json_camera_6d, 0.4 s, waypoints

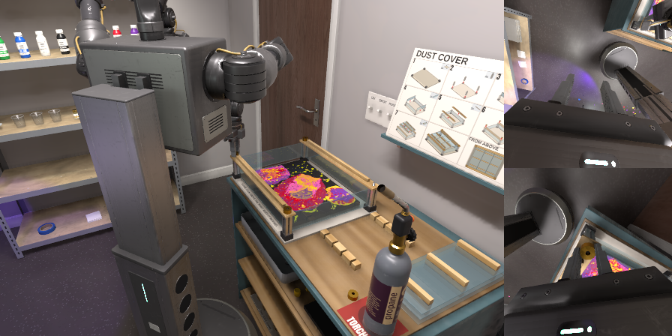R -72 -68 1408, 3 88 48, 40 -45 80, 25. L -341 -411 1366, 3 88 48, 44 42 -79, 50. Base. Camera 1588, -3 -88 -48
{"right": {"position": [-0.072, -0.068, 1.408], "rotation": [-0.915, -0.165, 0.367, 0.402, -0.450, 0.797], "gripper": 0.025}, "left": {"position": [-0.341, -0.411, 1.366], "rotation": [0.896, -0.239, 0.375, 0.443, 0.418, -0.793], "gripper": 0.050}, "base": [0.000, 0.000, 0.000]}

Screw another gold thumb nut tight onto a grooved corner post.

{"right": {"position": [-0.072, -0.068, 1.408], "rotation": [-0.260, -0.455, 0.852, 0.965, -0.151, 0.214], "gripper": 0.016}, "left": {"position": [-0.341, -0.411, 1.366], "rotation": [0.896, -0.239, 0.375, 0.443, 0.418, -0.793], "gripper": 0.050}, "base": [0.000, 0.000, 0.000]}
